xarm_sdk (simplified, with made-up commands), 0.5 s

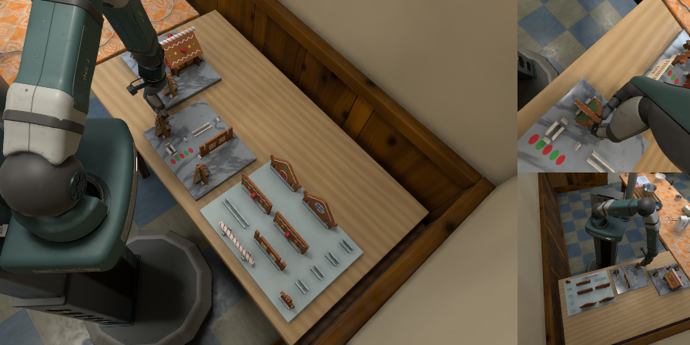R 155 405 83, 38 -48 -79, -51 61 -61, 0, tips 20 35 124, 19 50 107, 6 44 68. Base. Camera 340 -249 998, 10 45 -89, 100 -5 8
arm.set_servo_cartesian([155.0, 405.5, 82.6, -142.5, -0.6, -140.7])
arm.set_gripper_position(0)
arm.move_thumb(19.8, 35.4, 123.7)
arm.move_index(19.4, 50.1, 106.8)
arm.move_middle(6.4, 43.8, 68.1)
base.move(0.0, 0.0, 0.0)

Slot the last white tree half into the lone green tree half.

arm.set_servo_cartesian([155.0, 405.3, 79.9, -142.5, -0.6, -140.7])
arm.move_thumb(20.1, 32.8, 124.2)
arm.move_index(19.4, 49.7, 106.7)
arm.move_middle(6.2, 43.8, 68.7)
